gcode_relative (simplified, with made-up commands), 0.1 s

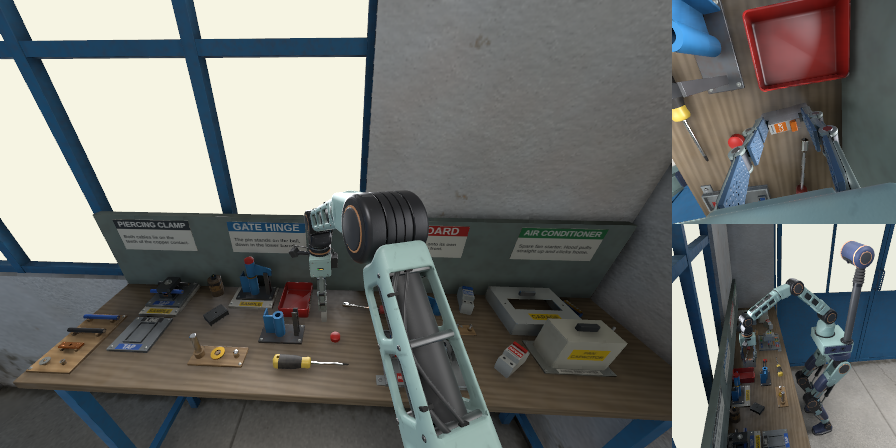R 596 167 928, 0 -1 -100, 100 4 0, 56. Base. Camera 11 133 1505, 89 -2 -46, -2 -100 0

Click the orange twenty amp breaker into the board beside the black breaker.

G91 G1 X0.0 Y0.0 Z0.0 A0.0 B0.0 C0.0 S32.9
